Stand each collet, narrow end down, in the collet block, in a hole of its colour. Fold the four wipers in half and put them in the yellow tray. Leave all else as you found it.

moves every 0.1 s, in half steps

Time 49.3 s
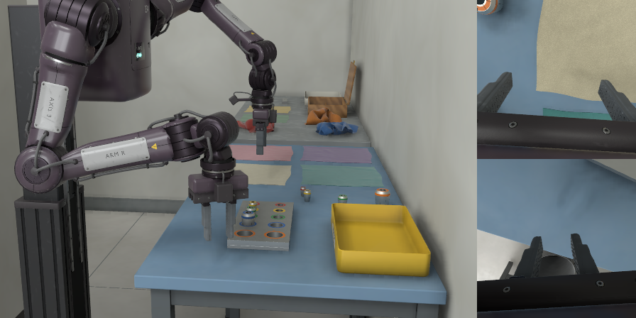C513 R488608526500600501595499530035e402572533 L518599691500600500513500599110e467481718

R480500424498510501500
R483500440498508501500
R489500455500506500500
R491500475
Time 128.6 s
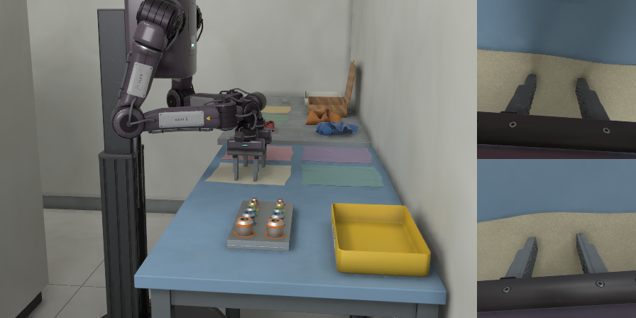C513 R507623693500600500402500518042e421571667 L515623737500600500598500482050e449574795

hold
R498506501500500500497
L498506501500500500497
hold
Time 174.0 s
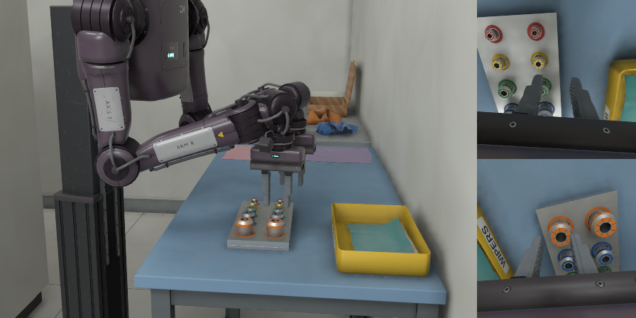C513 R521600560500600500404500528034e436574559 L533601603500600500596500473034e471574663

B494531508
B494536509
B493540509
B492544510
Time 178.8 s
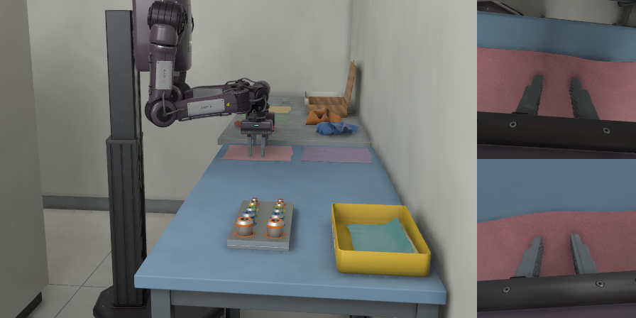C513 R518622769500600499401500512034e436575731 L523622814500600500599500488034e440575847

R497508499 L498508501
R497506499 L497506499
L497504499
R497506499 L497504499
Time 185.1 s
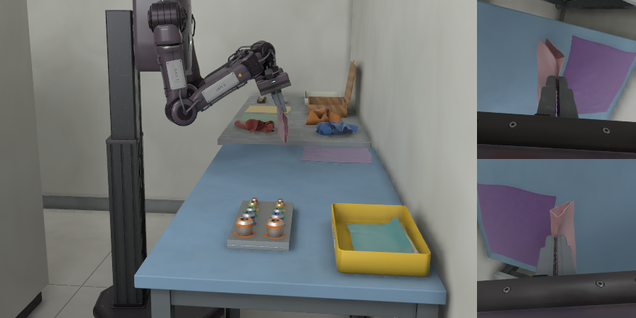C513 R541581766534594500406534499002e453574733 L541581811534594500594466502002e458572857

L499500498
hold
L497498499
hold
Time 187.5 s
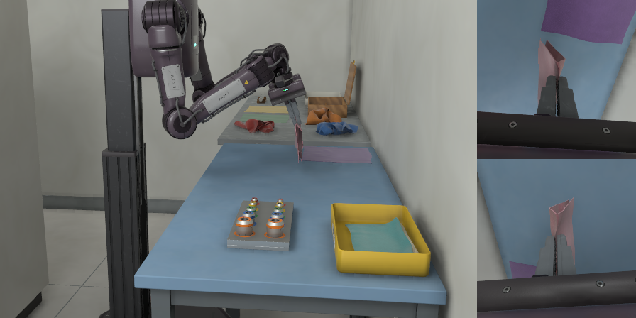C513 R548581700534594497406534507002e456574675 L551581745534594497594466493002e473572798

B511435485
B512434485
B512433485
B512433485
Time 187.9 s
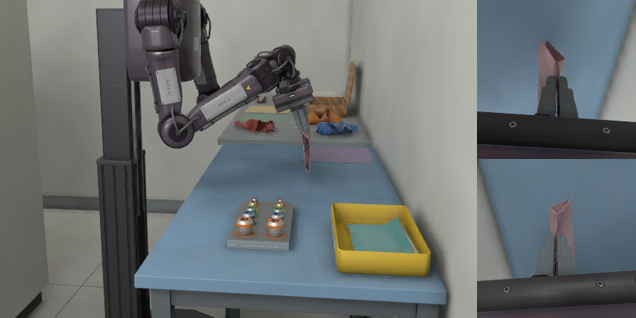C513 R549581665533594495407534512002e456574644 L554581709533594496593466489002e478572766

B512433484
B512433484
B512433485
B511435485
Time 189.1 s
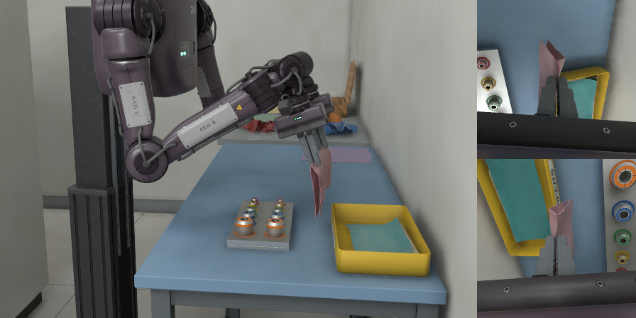C513 R543581569533594491409534523002e448574561 L554581613533594492591466477002e486572679

B506465492
B506470493
B505475494
B504480496
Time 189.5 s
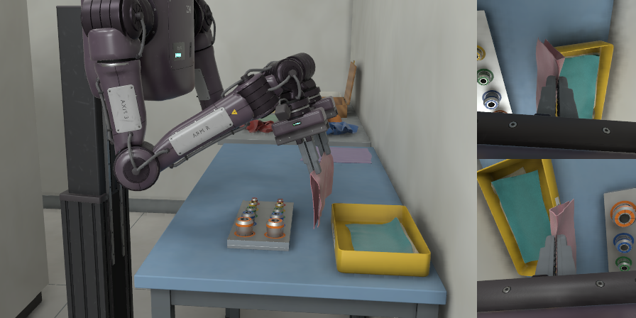C513 R541581553532594491409534526002e446574546 L553581596533594491591466475002e486572664

B503486497
B502491498
hold
hold
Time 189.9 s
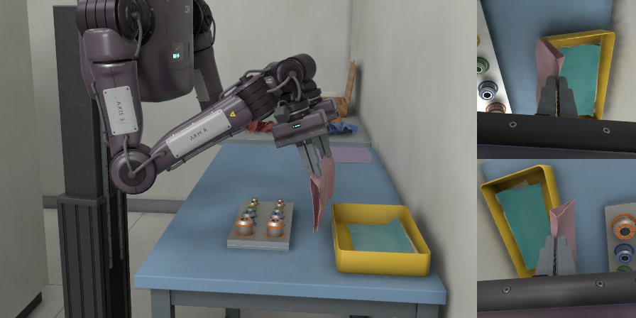C513 R540581548532594490410534526002e445574542 L553581591532594491591466475002e486572659

hold
hold
hold
hold
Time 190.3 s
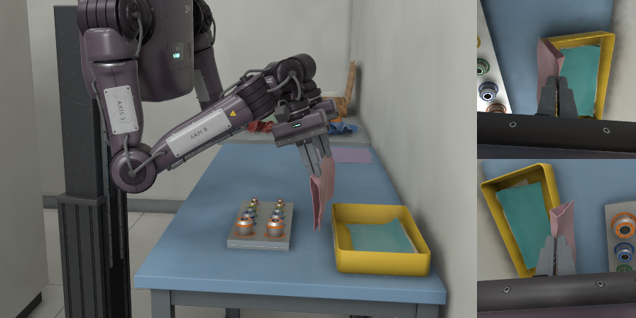C513 R540581549532594490410534526002e446574542 L553581592532594490591466475002e486572659

hold
R497502491500494500500 L489504491500494500500
R497508480500488500500 L479508482500488500500
R493514468499486498500 L474512473499488498500
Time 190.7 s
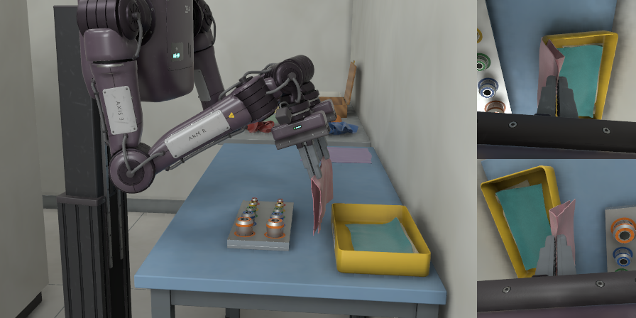C513 R540582546533594492408534522002e444575544 L551582590533594492592466479002e488571660

R491518463499488498500 L470518468500488500500
R493526467500488500500 L473526471500488500500
R500532475500488500500 L480534479500488500500
R509538484499492498500 L496538489
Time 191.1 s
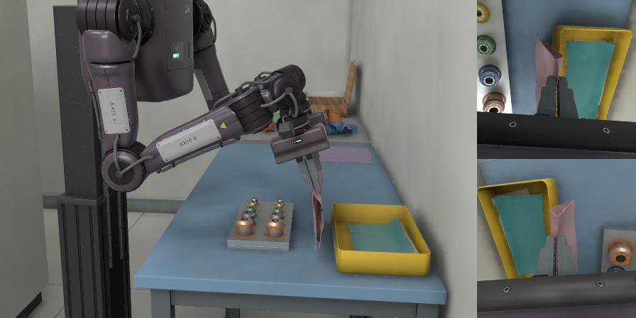C513 R539588539533594495407534513002e440575548 L546588583534594496593466488002e492570661

R517538494 L513540494
R524536496 L524536496
R532528495 L530528496
R537524496 L535526496
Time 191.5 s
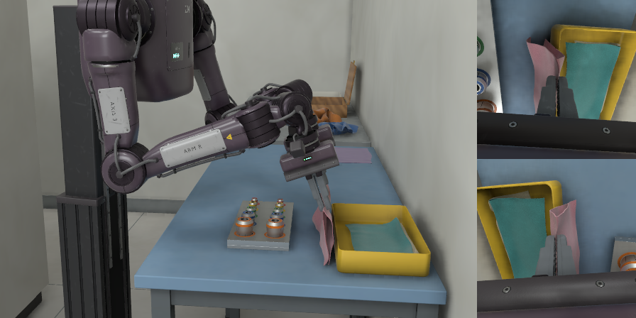C513 R545596537534594495407534512002e442575544 L551596582533594496593466488002e490571659

R537522496 L539524497
R537522496 L539522495
R537522496 L537520496
R539520495 L539518497
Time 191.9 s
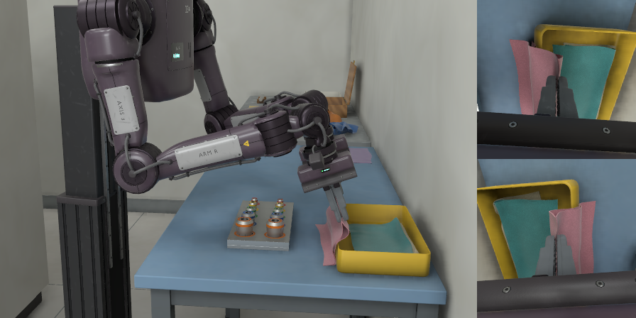C513 R554602536534594495407534512002e449574540 L560602581533594496593466488002e489571654

R540518494 L540518494
R540516494 L540518494
R540514494 L541516496
R541514496 L541514496
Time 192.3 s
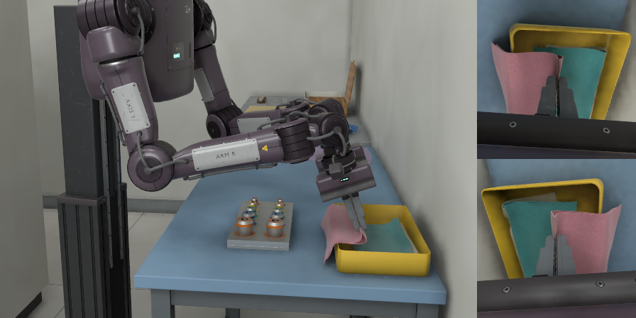C513 R564606535534594495407534512002e457572538 L569606580533594496593466488002e491571648

R541514496 L541512496
R540514494 L541514496
R540516494 L540516494
R539518495 L539518495
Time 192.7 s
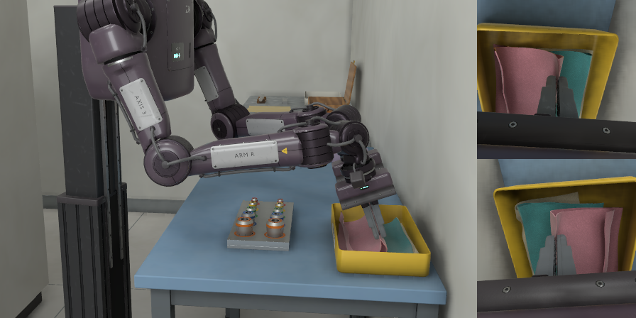C513 R574610534534594495407534512002e465568535 L579610579533594496593466488002e495569643

R537520496 L539518495
R533520497 L535520496
R528518497 L527520497
R520514497 L521516499
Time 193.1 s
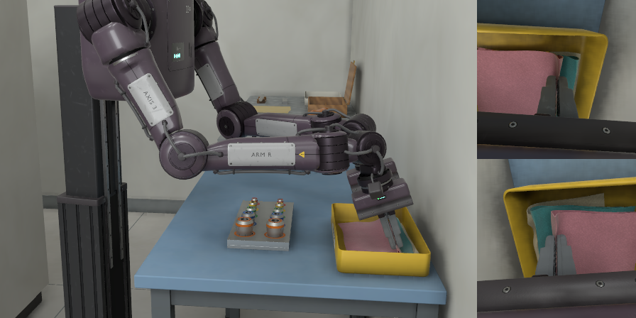C513 R582615533534594495407534512002e472565534 L587615577533594496593466488002e499566638

R515510499 L515512499
R506506500 L506504500
hold
hold
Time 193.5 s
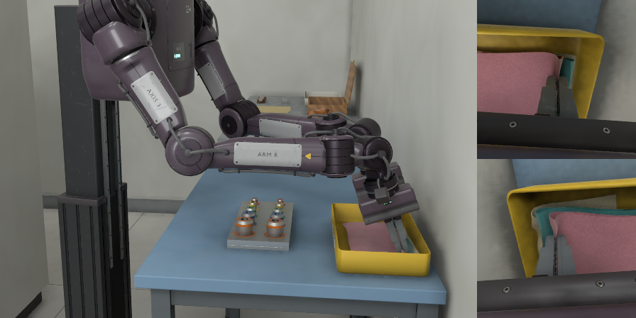C513 R584617533534594495407535512002e474563533 L589617577534594495593466488002e500565637

hold
hold
R498498501500500500518 L499498503500500500518
hold
L498498501
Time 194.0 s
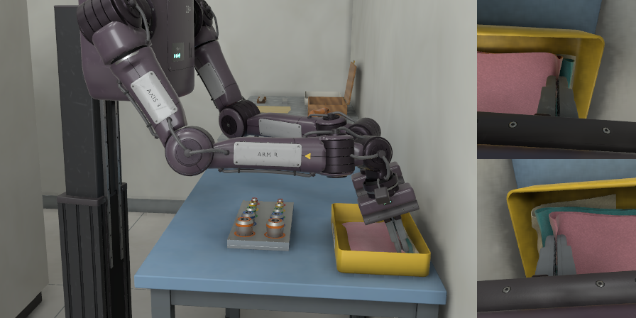C513 R584617533534594495407535512002e474563533 L589617577534594495593466488002e500566637

hold
hold
hold
hold
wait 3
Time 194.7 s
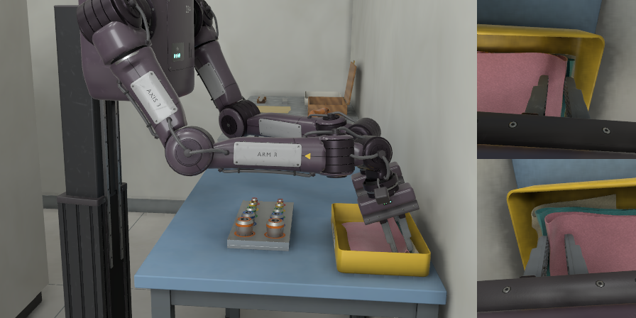C513 R584617533534594495407535512020e474563533 L589617577534594496593466488020e500565637

R496488501 L496490501
R494470502 L496474501
R491452503 L492458503
R487438505 L491444503
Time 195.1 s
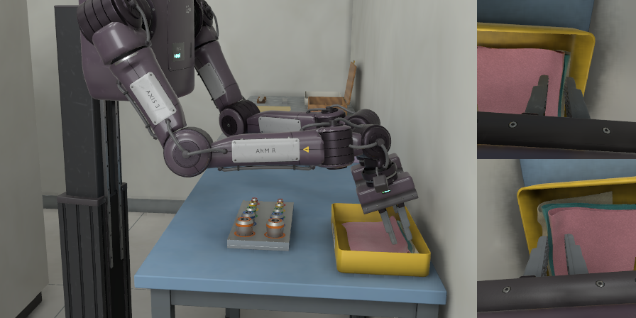C513 R583609533534594495407535512020e474564534 L588610577534594495593466488020e500566638

R472442510500500500514 L479444507500498500514
R451460517 L465454514
R436478524501500504500 L450472521501502502500
R431488526501504510500 L443484524503504508500
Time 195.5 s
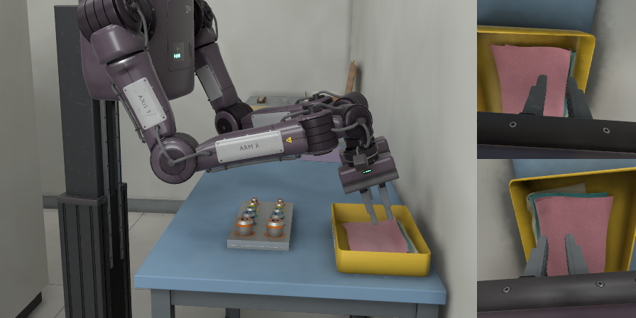C513 R572601537533594496406533512028e467568537 L580602581533594496594467488031e497568642

R429494527503506516500 L439494525503506514500
R427498527505508520500 L439496525503508520500
R427498527504510524500 L436496524506510523500
R425496528505512526500 L435496525506512523500
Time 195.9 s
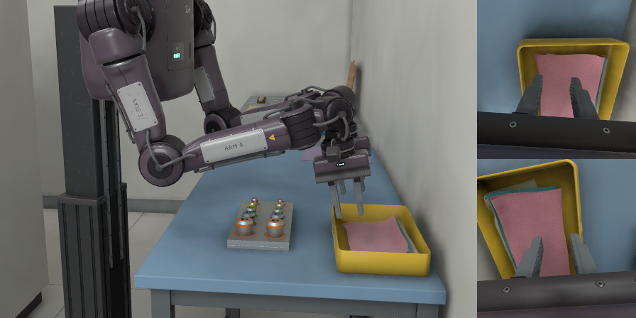C513 R556600543518598497404518520034e460571544 L566601586518598497596482480034e490571643

R429496527506510523500 L437496526506510523500e478506497
R433496525505510521500e483504519 L442496522505508521500e485504499
R444498522503508520500 L452496519504508518500
R457498517503506516500 L463498515503506514500
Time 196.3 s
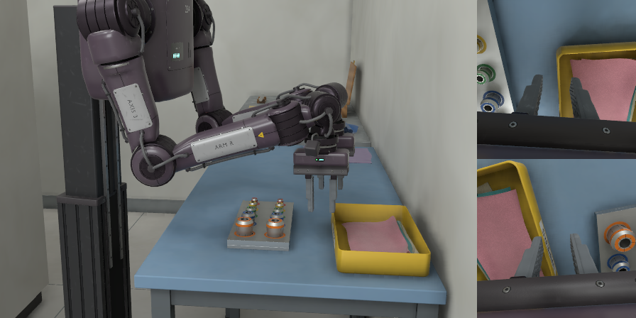C513 R542600548502600500404503526034e455572549 L555600591503600499596497474034e484572643

R472496510503504509500 L476498510501504510500
R487498505 L489498504501502504500
hold
R498500501 L498498501
hold
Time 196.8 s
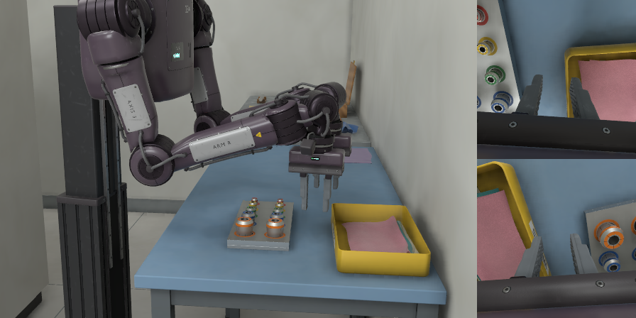C513 R540599548500600501404499528034e454572550 L553600592500600500596500473034e483573643

hold
Re502500487
hold
Re503502484
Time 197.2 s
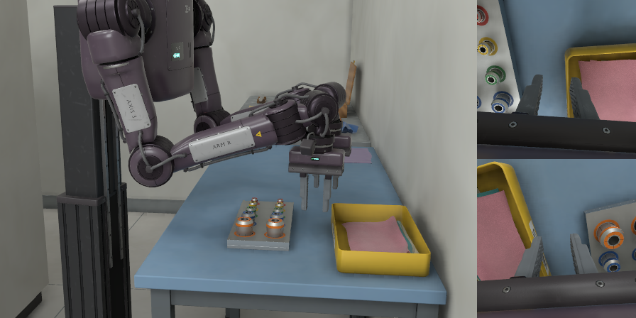C513 R540599548500600501404499528034e454572549 L553600592500600500596500473034e483573643

hold
hold
hold
hold
B500501501
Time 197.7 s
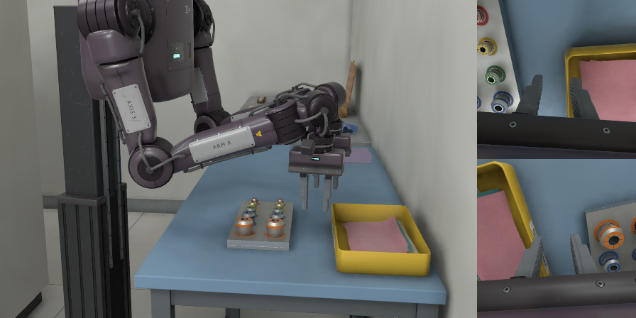C513 R540599548500600501404500528034e454573547 L553600592500600500596500473034e483573643

B501506503
B501513505
R499498504498500501500 B501520508
B501526511
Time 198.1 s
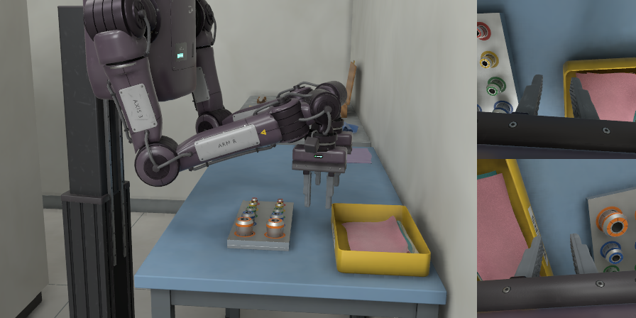C513 R543599556499600500403499526034e457573552 L555600600500600500597500474034e484573649

B501532513
B502537515
B502542518
B502546520
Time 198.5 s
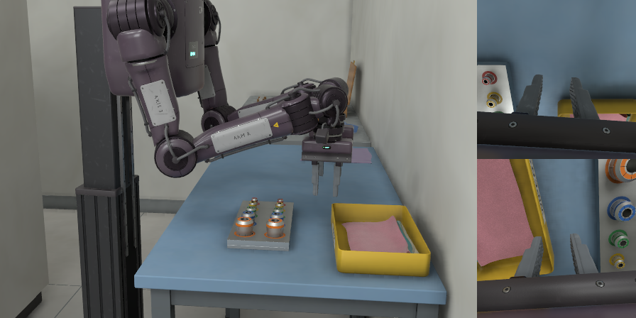C513 R551599578499600500402499521034e464573569 L560600623500600500598500480034e487573667

B502551521
B502554523
B502558525
B502561526
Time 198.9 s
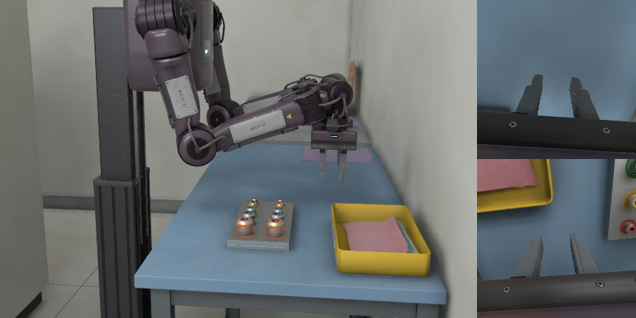C513 R560599611499600500401499514034e474573594 L566600656500600500599500487034e490573693

B502563526
B502564527
B502566528
B502566528
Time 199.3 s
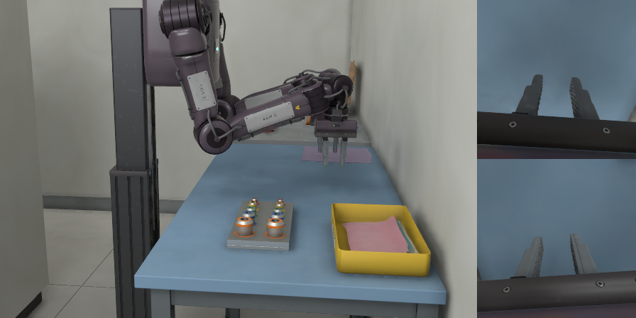C513 R567599650499600500400499505034e482573625 L569600695500600500600500495034e490573725

B502566527
B502565527
B502563527
B502562527
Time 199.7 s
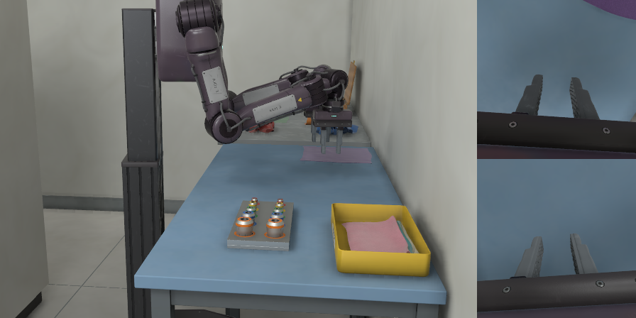C513 R571599689499600500400499497034e489573657 L569600734500600500600500504034e488573757

B502560525
B502556523
B502552522
B502549521
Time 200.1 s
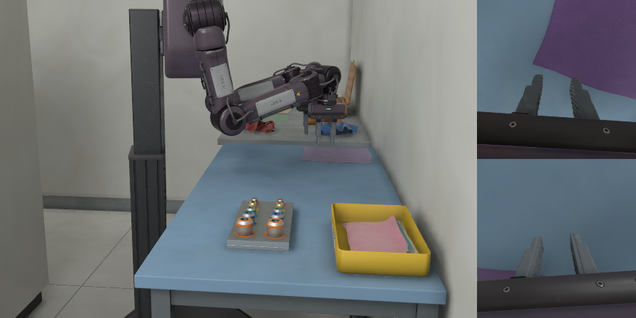C513 R571599722499600500401499489034e492573685 L567600767500600500599500511034e484573785

B502545519
B502539517
B502534514
B501529512
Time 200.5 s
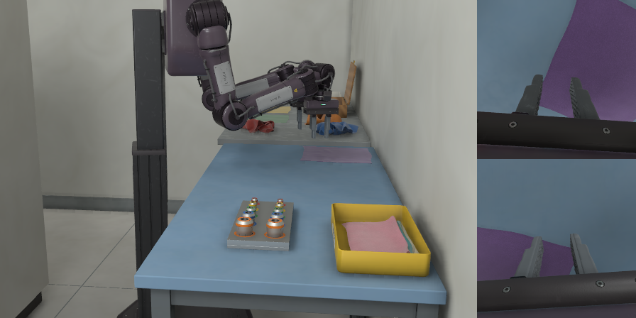C513 R571599745499600500401499484034e493573705 L564600790500600500599500516034e480573805

B501523509
B501516507
B501510505
hold
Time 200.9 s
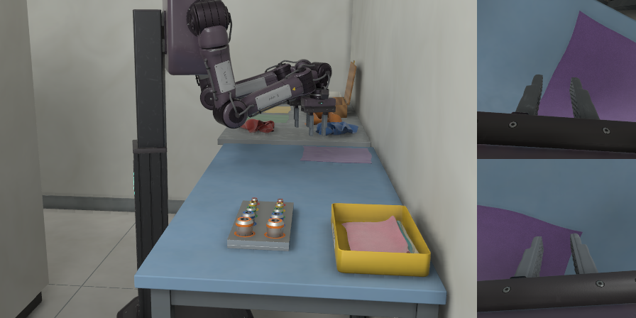C513 R570599754499600500402499482034e494573714 L562600798500600500598500518034e477573813

R499500496
hold
hold
hold
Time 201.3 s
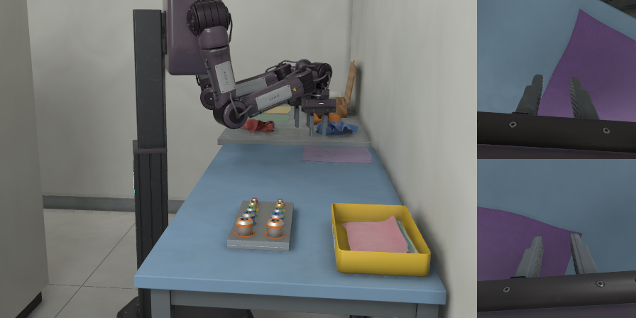C513 R570600753499600500402499483034e494573714 L562600797500600500598500518034e477573813

hold
R508508506500506500500 L515508506500506500500
R520518508500512500500 L535516509500512500500
R530528513500518500500 L553524511500518500500
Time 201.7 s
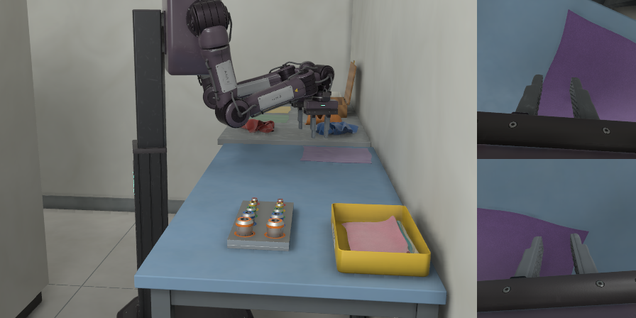C513 R573602755499600500401499489034e495572714 L568602799500600500599500511034e480572812

R535532515500522500500 L562528514500522500500
R536534517499522498500 L565530516500522500500
R534534520501522497500 L565530518499522498500
R532534519502522499500 L563532516499524498500
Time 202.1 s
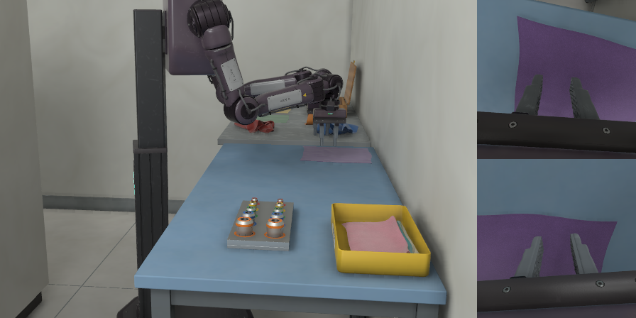C513 R582611759499600500400499506034e502570716 L583610803499600499600500494034e491568810

R531536515500522500500 L560532515501522497500
R525538512499516498500 L552536516501516497500
R518536509501508497500 L540540512499510498500
R510530505 L528536507
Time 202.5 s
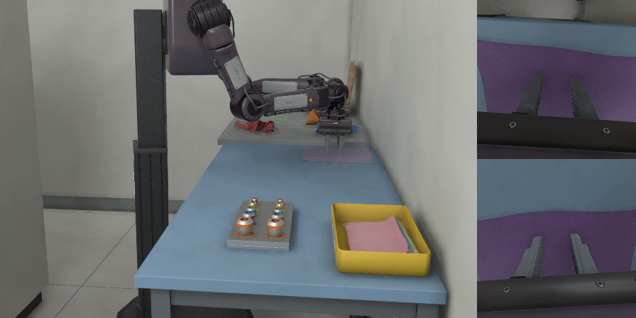C513 R587619761500600500401500516034e507568718 L594619806500600499599500483034e502561811

R505524502500502500500 L517528505
R501516502 L507518502
R498510501 L500512500
R497508499 L498508501
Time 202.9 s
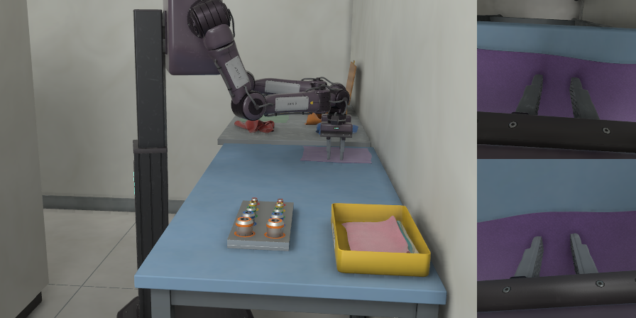C513 R588623762499600500401500517034e508567719 L596623806500600499599500483034e505559811

R497506499 L498506501
R497504499
R497506499 L498504501
hold
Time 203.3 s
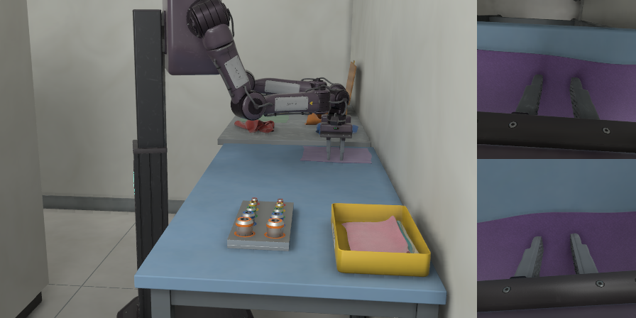C513 R588623762500600500401500517034e508567719 L596623806500600500599500483034e505559811

hold
R497506499500500500495 L498504501500500500495
hold
hold
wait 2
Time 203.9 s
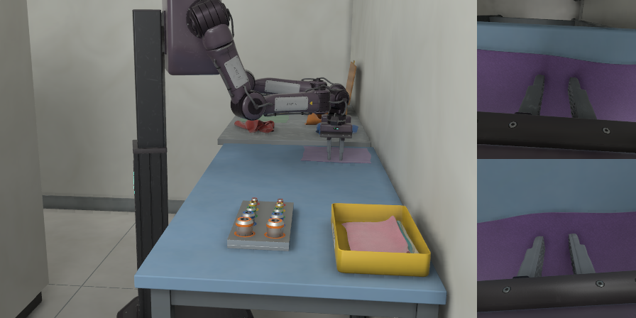C513 R588623762500600500401500517030e508567719 L596623806500600500599500483030e505559811

hold
R497506499500500500495 L497504499500500500495
hold
hold
